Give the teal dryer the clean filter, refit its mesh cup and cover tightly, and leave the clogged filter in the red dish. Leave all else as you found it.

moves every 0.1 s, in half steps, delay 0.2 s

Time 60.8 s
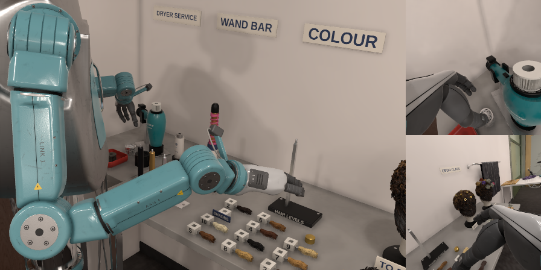C521 R544601446527555579595497469096t515488623i521606624m504606625e441598395 L437639628526594521562500422058t515490624i521417625m504416626e373590569

L492556498500494500500
L497540499
L499526498
L500512500
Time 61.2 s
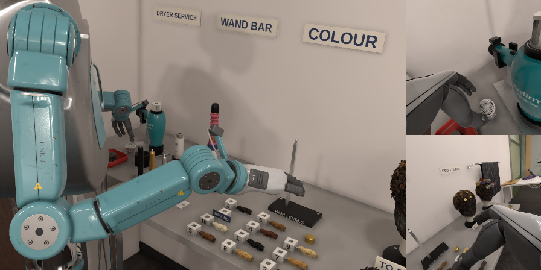C521 R544601446527555579595497469096t515488623i521606624m504606625e441598395 L435651627525594522565500424058t515490624i521417625m504416626e374592566

hold
hold
hold
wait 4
L502508503
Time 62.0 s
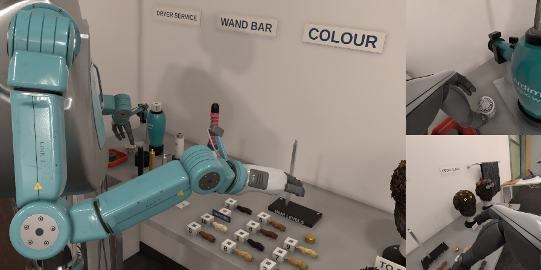C521 R544601446527555579595497469096t515488623i521606624m504606625e441598395 L435653627525594522565500424058t515490624i521417625m504416626e375593565

L503516505
L506528506
L509536507
L511536507
L510532508
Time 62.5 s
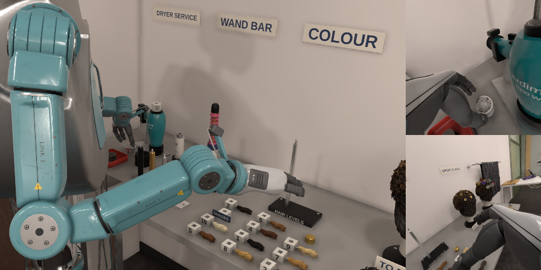C521 R544601446527555579595497469096t515488623i521606624m504606625e441598395 L435657628525594522565500424058t515490624i521417625m504416626e377594565

L506524506
L504518502
hold
hold
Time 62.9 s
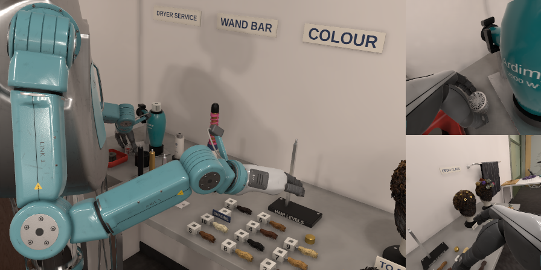C521 R544601446527555579595497469096t515488623i521606624m504606625e441598395 L437663630525594522566500424058t515490624i521417625m504416626e382595565

L500500500
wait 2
L500502500t500494500i500506500m500506500
Lt500488500i500511500m500512500
Lt500488500i500512500m500512500
L500496500t500489500i500512500m500513500
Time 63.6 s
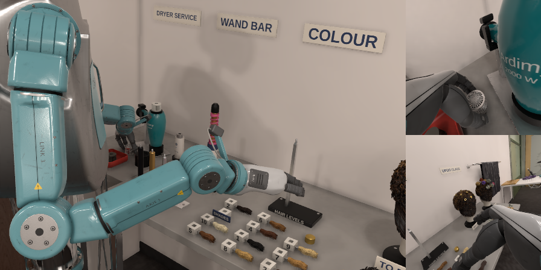C521 R544601446527555579595497469096t515488623i521606624m504606625e441598395 L438665630525594522566500424052t515487624i521420625m504420626e383596565

L500486500t500499499i500501499m500500499e492494507
L499472503t501492498i500503498m500500498e487492510
L499452503500502500500t501484497i500506498m500502498e478488511
L501430506500504500500i500509499m500504499e473484514
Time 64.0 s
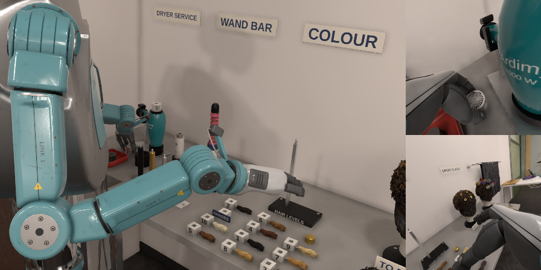C521 R544601446527555579595497469096t515488623i521606624m504606625e441598395 L438663630525594522565500424041t515483624i521427625m504427626e381595566

L504410511500506500500t501485498i500511499m500506499e474480523
L509398518500506500500t501485497i499512498m501507498e478478529
L512394523500506500500e488476535
L515394528500508500500e499476540
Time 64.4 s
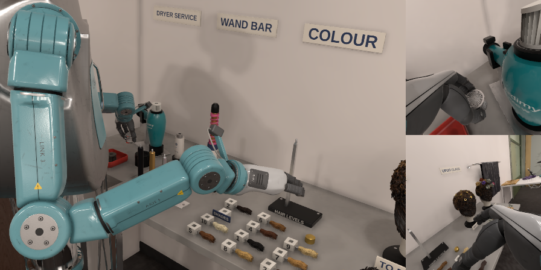C521 R544601446527555579595497469096t515488623i521606624m504606625e441598395 L438649631526594522564500423039t515480624i521427626m504426625e377592568

L522396533500508500500e510476548
L530400535500508500500e524476551
L543404533500506500500e538476552
L554414524500506500500e550478552
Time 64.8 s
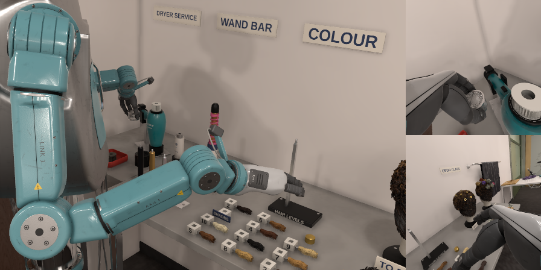C521 R544601446527555579595497469096t515488623i521606624m504606625e441599395 L442624638527594520559500419039t515481624i521427625m504427625e378586580

L561434505500506500500
L564456487500506500500
L560480471500506500500
L550500463500504500500
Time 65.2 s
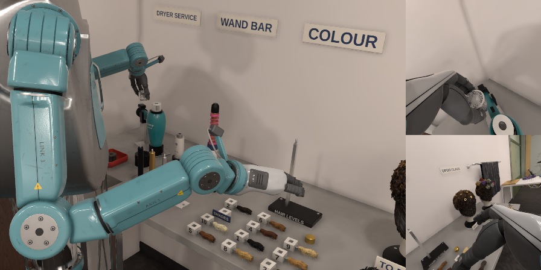C521 R544601446527555579595497469096t515488623i521606624m504606625e441598395 L454608641528594519555500417039t515481624i521427625m504427625e389583588

L532514472500504500500
L516516484
L506510494
hold
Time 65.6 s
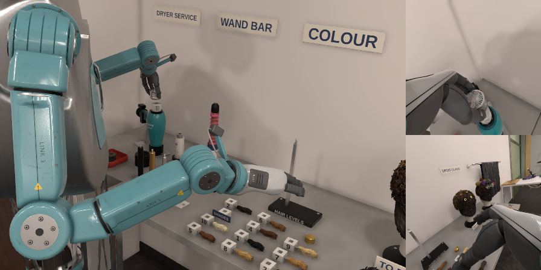C521 R544601446527555579595497469096t515488623i521606624m504606625e441598395 L462608635528594518553501415039t515481624i521427625m504427625e394584588

hold
L499502498
L499506498499500498500
L499510498498500497500
L498512501
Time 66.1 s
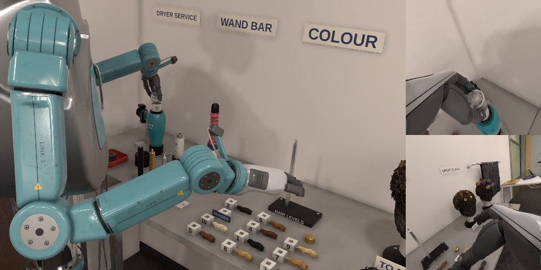C521 R544601446527555579595497469096t515488623i521606624m504606625e441598395 L463609634529594518552500415039t515481624i521427625m504427625e394585587

L500510500
L500510500
L500512500
L500512500
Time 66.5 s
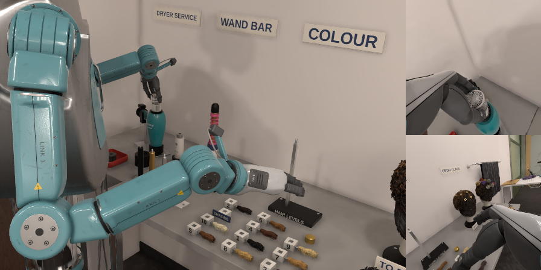C521 R544601446527555579595497469096t515488623i521606624m504606625e441598395 L463611634530594517552499415039t515481624i521427625m504427625e393586586

L500512500502500499500t502484497i500510498m500505499
L500512500
L500510500e497498502
L500510500
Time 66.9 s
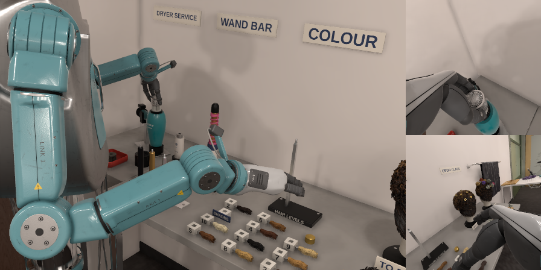C521 R544601446527555579595497469096t515488623i521606624m504606625e441598395 L463614634530594518552499415039t515481624i521427625m504427625e393586585

L500510500
L500510500
L500510500
L500512500
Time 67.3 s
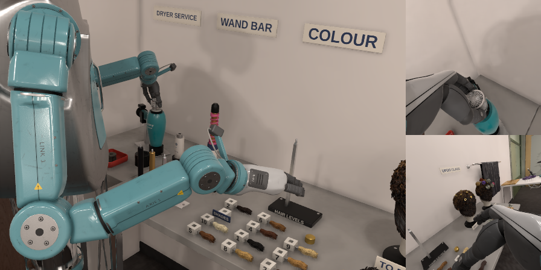C521 R544601446527555579595497469096t515488623i521606624m504606625e441598395 L463616634530594518552499415039t515481624i521427625m504427625e392586585

L500512500
L500508500
L500504500
hold
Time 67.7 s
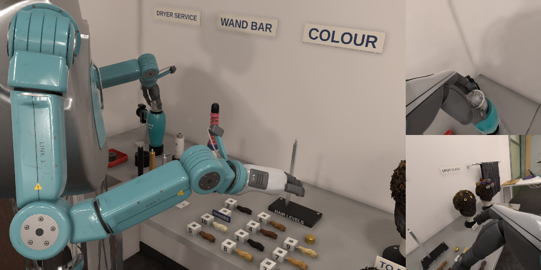C521 R544601446527555579595497469096t515488623i521606624m504606625e441598395 L463618634530594518552499415039t515481624i521427625m504427625e392587584

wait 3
L500500500t501492499i500505499m500503500
L500498500t500501500i500501500m500501500
Li500499500m500499500
L500496500t500501500i500498500m500498500
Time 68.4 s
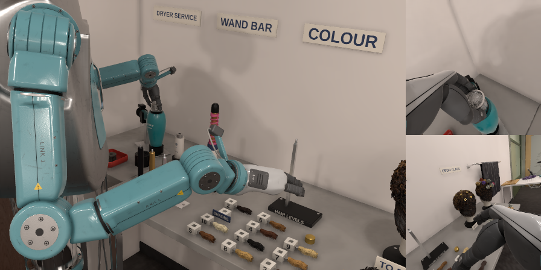C521 R544601446527555579595497469096t515488623i521606624m504606625e441598395 L463619634530594518552499415040t516481624i522427626m504427626e392587584

L497488499t500501500i500497500m500497500
L496478498t500502500i500497500m500497500
L494464494499502503500t500508500i500492500m500492500
L491454489498504504500t500512500i500487500m500488500
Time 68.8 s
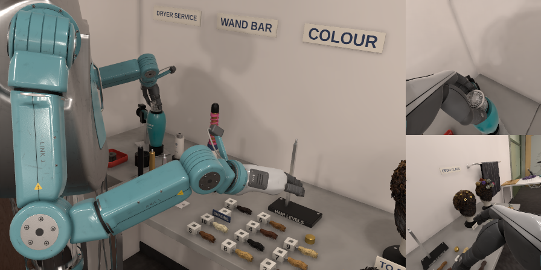C521 R544601446527555579595497469096t515488623i521606624m504606625e441598395 L463617634530594518552499415045t515483624i522424626m504424626e392587585

L487460470497508507500
L482476450496510509500t500505500e484492505
L479504433497512514500
L478530425495516515500
